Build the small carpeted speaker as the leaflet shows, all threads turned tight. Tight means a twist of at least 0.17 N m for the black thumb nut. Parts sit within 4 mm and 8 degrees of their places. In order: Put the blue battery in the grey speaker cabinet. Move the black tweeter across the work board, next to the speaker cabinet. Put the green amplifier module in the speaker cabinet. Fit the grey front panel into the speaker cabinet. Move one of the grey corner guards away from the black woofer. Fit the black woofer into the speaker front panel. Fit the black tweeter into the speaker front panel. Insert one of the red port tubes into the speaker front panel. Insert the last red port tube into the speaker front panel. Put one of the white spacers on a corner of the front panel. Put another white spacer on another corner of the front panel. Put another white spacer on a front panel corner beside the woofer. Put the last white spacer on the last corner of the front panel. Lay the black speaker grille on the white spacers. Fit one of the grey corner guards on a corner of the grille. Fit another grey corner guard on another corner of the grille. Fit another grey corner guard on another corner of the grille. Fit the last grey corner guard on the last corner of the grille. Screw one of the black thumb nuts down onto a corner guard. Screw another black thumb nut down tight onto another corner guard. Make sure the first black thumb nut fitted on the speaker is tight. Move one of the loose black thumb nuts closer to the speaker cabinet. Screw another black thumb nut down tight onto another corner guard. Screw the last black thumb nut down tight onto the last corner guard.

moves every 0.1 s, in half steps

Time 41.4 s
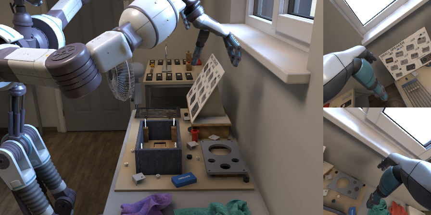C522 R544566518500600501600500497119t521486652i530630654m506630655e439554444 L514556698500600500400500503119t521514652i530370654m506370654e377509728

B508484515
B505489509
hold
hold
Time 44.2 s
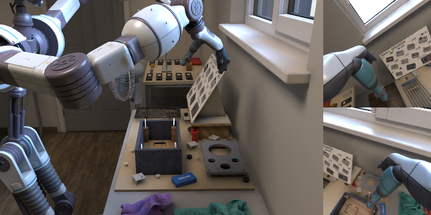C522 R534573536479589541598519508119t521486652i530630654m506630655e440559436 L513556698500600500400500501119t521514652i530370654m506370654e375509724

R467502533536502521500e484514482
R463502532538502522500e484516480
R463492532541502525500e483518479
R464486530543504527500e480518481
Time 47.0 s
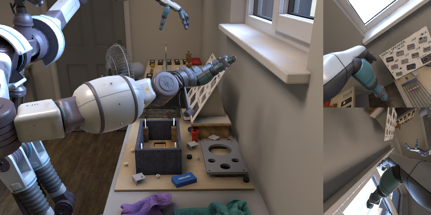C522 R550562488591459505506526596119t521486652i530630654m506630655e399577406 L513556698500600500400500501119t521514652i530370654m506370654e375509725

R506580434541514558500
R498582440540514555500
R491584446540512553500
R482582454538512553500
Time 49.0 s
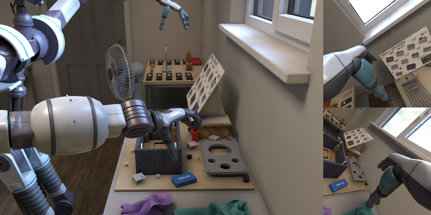C522 R513621472544587523553454571119t521486652i530630654m506630655e374573397 L513556698500600500400500501119t521514652i530370654m506370654e375509725

R473504508516500518500
R478502507513500516500
R482500506511500513500
R486500505510500511500
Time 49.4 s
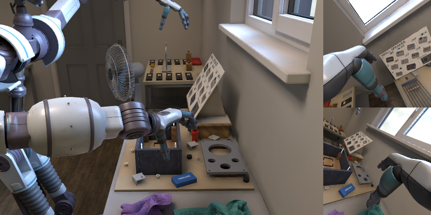C522 R508621474535588532558453566119t521486652i530630654m506630655e373573397 L513556698500600500400500501119t521514652i530370654m506370654e375509725

R489500503506500508500
R491500502505500505500
hold
hold
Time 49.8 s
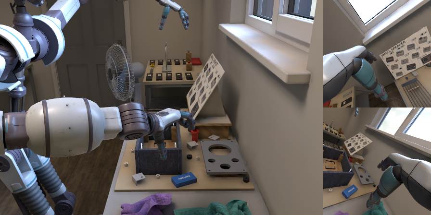C522 R507621474532588534560453565119t521486652i530630654m506630655e372573396 L513556698500600500400500501119t521514652i530370654m506370654e375509725

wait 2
L499504504500498500500
L495508511502496500500
L491514520504494501500
L489518526504492499500
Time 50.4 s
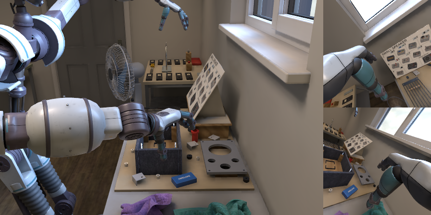C522 R507621474532588534560453565119t521486652i530630654m506630655e372573396 L512558701500600501400500498119t521514652i530370654m506370654e374509725

L485526533504490499500
L482532539506488500500
L481536543508488500500
L480540547509486498500
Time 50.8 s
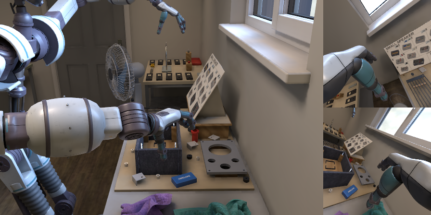C522 R507621474532588534560453565119t521486652i530630654m506630655e372573396 L509564709500600505401501490119t521514652i530370654m506370654e370513728

L478546548509484498500e476520513
L473550549509484498500e472522514
L473552549511484497500e472524514
L474558545512482495500
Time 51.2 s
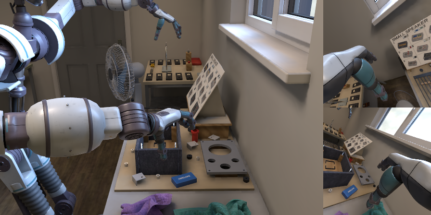C522 R507621474532588534560453565119t521486652i530630654m506630655e372572396 L503574720502599512403504478119t521514652i530370654m506370654e364518731

L476562539510484492500
L477564533510484492500e471544517
L479564528511486490500e476542515
L482564516509488488500
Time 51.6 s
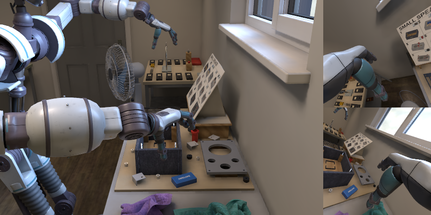C522 R507621474532588534560453565119t521486652i530630654m506630655e372573396 L499588728506598519406512467119t521514652i530370654m506370654e358528734

L487564503507490487500
L492564492508492485500e486554513
L497560481508494483500e491558512
L502560467505498481500e493562511
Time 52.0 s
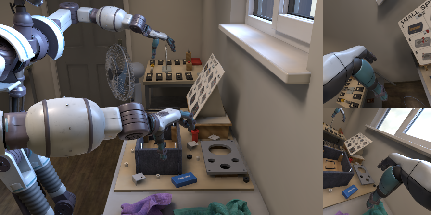C522 R507621474532588534560453565119t521486652i530630654m506630655e372573396 L497601728515596525411524462119t521514652i530370654m506370654e355539737

R500500500 L502560457503500480500e496562509
L500566449502500482500e507564506
L498576444503502486500e512564503
L497588439503504488500e515562506
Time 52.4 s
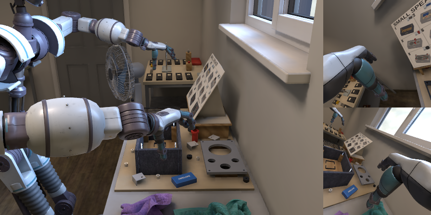C522 R507622474532588534560453565119t521486652i530630654m506630655e372573396 L497615718528592527415536463119t521514652i530370654m506370654e355552739

L496582435503504488500e520560501
L493578428502506490500
L495570420500508490500
L496558415499510487500e524552496
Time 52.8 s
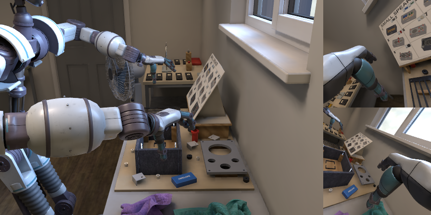C522 R507621474532588534560453565119t521486652i530630654m506630655e372573396 L497631703536589527416544467119t521514652i530370654m506370654e360565739

L496552410499510487500e530544495
L496542400498512485500e537540493
L492546393495514486500e537544491
L494526400496516484500e531534491
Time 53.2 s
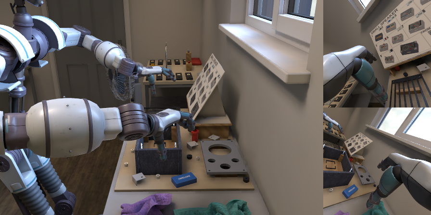C522 R507622474532588534560453565119t521486652i530630654m506630655e372573396 L496641683547585522419552473119t521514652i530370654m506370654e366574737

L490520409495514486500e529530491
L487518412495514486500e531526491
L487510419495514488500e529520491
L488506423495514488500e527518492
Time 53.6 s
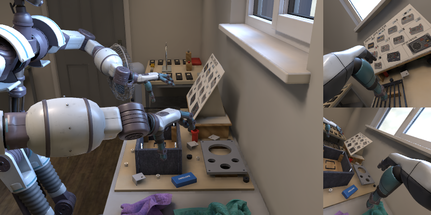C522 R507621474532588534560453565119t521486652i530630654m506630655e372572396 L495644664558580514422559480119t521514652i530370654m506370654e373579735

L488504431494512490500e525516492
L489502437494512490500e523514491
L489500446494510490500e520512493
L487502453496510493500e518508494
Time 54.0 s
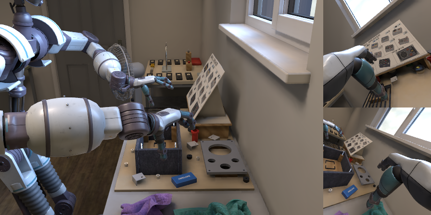C522 R507621474532588534560453565119t521486652i530630654m506630655e372572396 L493644650564576507425565484119t521514652i530370654m506370654e378583734

L491498463495508495500e513504497
L494496474497506497500e509502496
L496498483499504498500e507502498
L496500491
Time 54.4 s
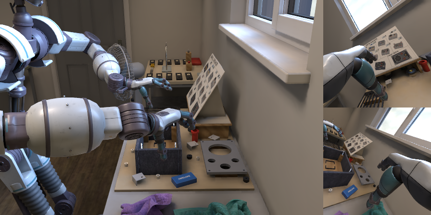C522 R507621474532588534560453565119t521486652i530630654m506630654e372572396 L491644644567574502427567486119t521514652i530370654m506370654e380584733

hold
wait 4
Ri501500500
Ri502500500m501500500
Ri503500500m503500500
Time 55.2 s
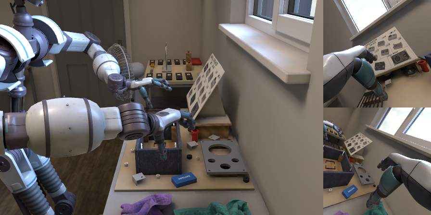C522 R507621474532588534560453565119t521486652i531629654m506630655e372573396 L491644643567574502427567486119t521514652i530370654m506370654e380584733

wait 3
Ri501500500
hold
hold
Le494508500
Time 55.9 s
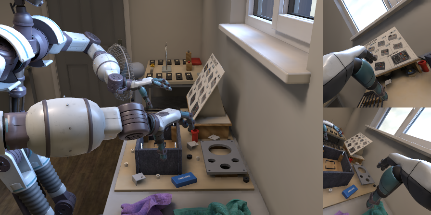C522 R507621474532588534560453565119t521486652i534629654m509630655e372573396 L491644643567574502427567486119t521514652i530370654m506370654e380584733

Le488516499
Le486518499
L500500500498500500500e486518499
Le488520497
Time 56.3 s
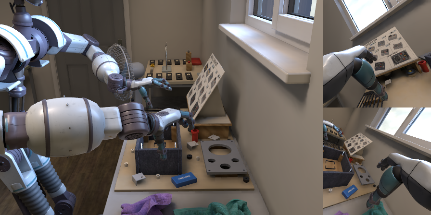C522 R507621474532588534560453565119t521486652i534629654m509630655e372572396 L491644643567574501427566486119t521514652i530370654m506370654e378587733

Le488520499
Le486518499
Le486518499
Le484520498
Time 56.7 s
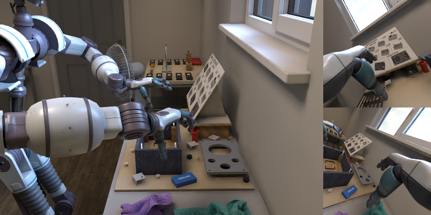C522 R507621474532588534560453565119t521486652i534629654m509630655e372572396 L491644643567574501427566486119t521514652i530370654m506370654e375591732

L500502502e484522496
Le484520496
Le484522496
Le484524496
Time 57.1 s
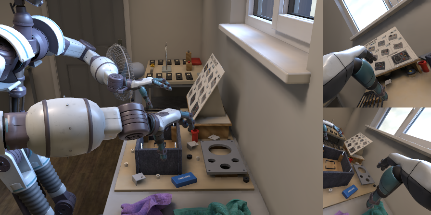C522 R507622474532588534560453565119t521486652i534629654m509630655e372573396 L491644643567574501427566486119t521514652i530370654m506370654e371595732

Le485524494
L500498500e483526494
Le483526492
Le482528491
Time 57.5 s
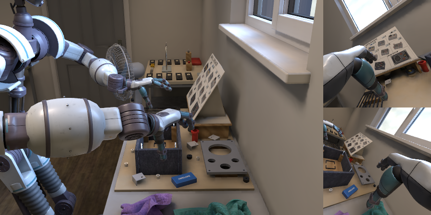C522 R507622474532588534560453565119t521486652i534629654m509630655e372573396 L491644643567574501426566486119t521514652i530370654m506370654e368601731

Le480530491
L500502502500498500500e480532491
Le480534489
Le478534488
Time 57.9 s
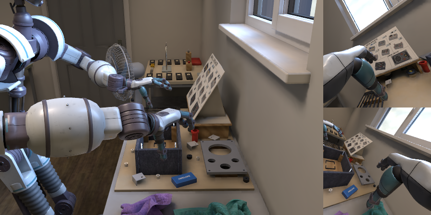C522 R507621474532588534560453565119t521486652i534629654m509630655e372573396 L491644643567574502427566485119t521514652i530370654m506370654e364607729

Le477538486
Le475540484
Le473542483
Le472542481
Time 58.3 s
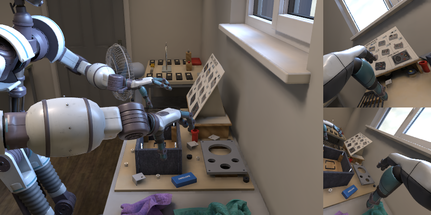C522 R507621474532588534560453565119t521486652i534629654m509630655e372572396 L491644643567574501427566485119t521514652i530370654m506370654e359615726

Le471546476
Le471546474
L500502502e472548472
Le470550470
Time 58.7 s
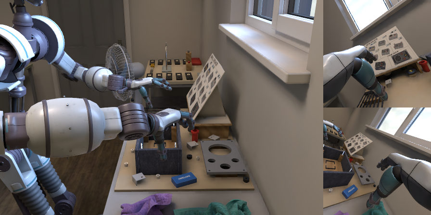C522 R507622474532588534560453565119t521486652i534629654m509630655e372573396 L491644643567574501426566485119t521514652i530370654m506370654e353624721

Le471552466
L500498500e472552464
Le473550460
Le473550458
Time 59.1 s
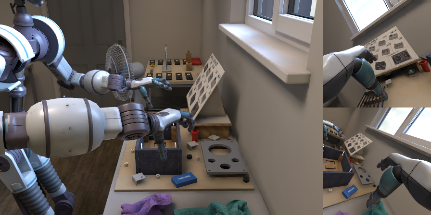C522 R507621474532588534560453565119t521486652i534629654m509630655e372573396 L491644643567574501426566485119t521514652i530370654m506370654e347635713

Le474550456
L500502502e476550455
Le477548451
Le478548449
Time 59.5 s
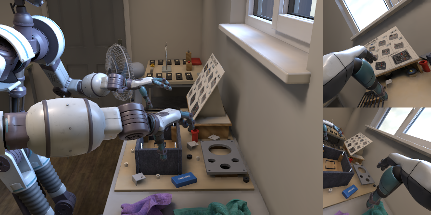C522 R507621474532588534560453565119t521486652i534629654m509630655e372573396 L491644644567575501426566486119t521514652i530370654m506370654e342645704

Le480546448
L500502500e482544446
Le485542445
Le485542445
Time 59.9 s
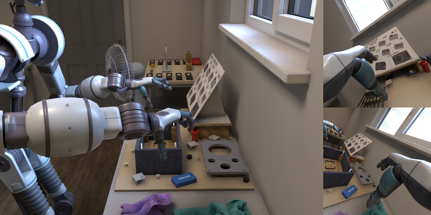C522 R507621474532588534560453565119t521486652i534629654m509630655e372572396 L491644643567574501426566486119t521514652i530370654m506370654e338654693

Le485540443
L500500500500498498500e488538441
Le490536442
L500502500e492536440
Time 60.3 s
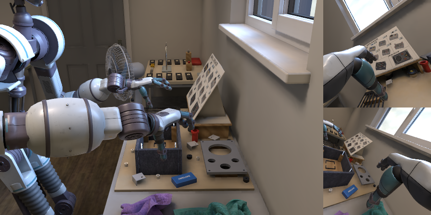C522 R507622474532588534560453565119t521486652i534629654m509630655e372573396 L491644643567574501427567485119t521514652i530370654m506370654e335662681

Le494534441
Le495530439
Le495528437
Le497528437
